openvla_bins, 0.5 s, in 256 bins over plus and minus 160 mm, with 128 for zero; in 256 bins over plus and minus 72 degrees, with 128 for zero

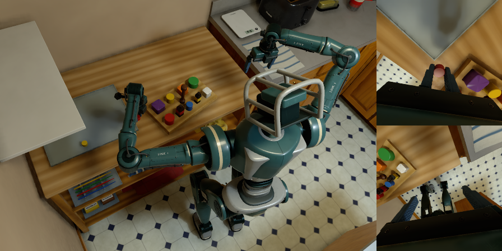R 325 -270 1386, -9 51 85, 95 -20 22, 110. L -242 -40 1411, -10 51 86, 47 -74 49, 25. Base. Camera 1299, 10 -52 -85

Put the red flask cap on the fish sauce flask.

128 128 128 128 128 128 255 194 102 129 131 110 97 1 128 128 128
